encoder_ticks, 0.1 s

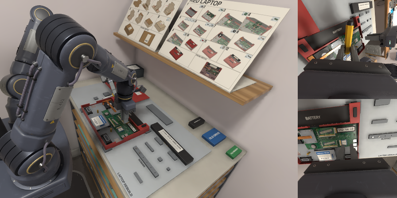R joints -20 27 -2 107 -22 55 32, 422 -117 105, 0 0 -100, 1 -100 0, 15. L joints 19 32 26 102 16 48 -32, 465 71 131, 0 -71 -70, -42 -64 65, 19. Torso joints 458. Base. Camera 134 -632 620, 53 64 -55, 81 -58 10
1819,2357,2025,3262,1794,2670,2415,15,2265,2417,2342,3204,2230,2596,1680,19,458,0,0,2048

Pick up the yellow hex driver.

1809,2327,2033,3236,1806,2728,2404,15,2317,2498,2449,3165,2223,2568,1489,14,458,0,0,2048
